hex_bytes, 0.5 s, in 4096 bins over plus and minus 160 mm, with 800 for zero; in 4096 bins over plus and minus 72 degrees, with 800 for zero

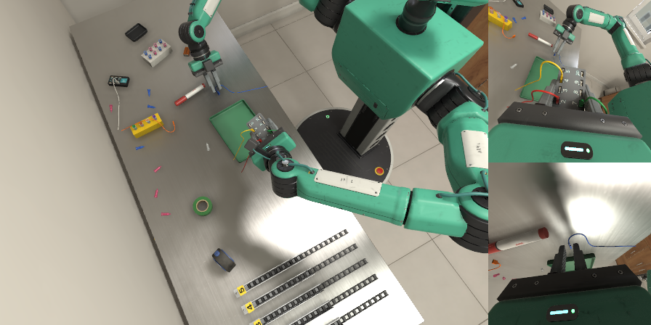R -146 962 690, 30 82 -49, 85 0 52, 16. L 19 769 406, -25 46 85, 78 -43 46, 50. Base. Camera 988, -4 93 37, 100 4 0

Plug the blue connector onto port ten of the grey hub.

8338058927FF805802DBE800800800800800800A3D800800800
